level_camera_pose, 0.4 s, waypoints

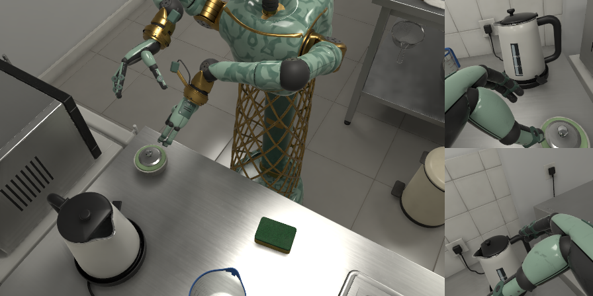R -207 637 600, 17 47 -87, -98 -3 -20, 81, tips 13 -10 103, 18 89 104, 3 90 105. L -187 825 625, -58 82 5, 16 6 99, 51, tips 13 -8 105, 18 -71 105, 3 -71 105. Camera 988, -4 82 57, 100 5 0
R448659400517547413402497480081t500500500i500500500m500500500 L453706406442582505516506599051t500500500i500500500m500500500

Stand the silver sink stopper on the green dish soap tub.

R448659400516547413402497480081 L455704406443582505516506599051
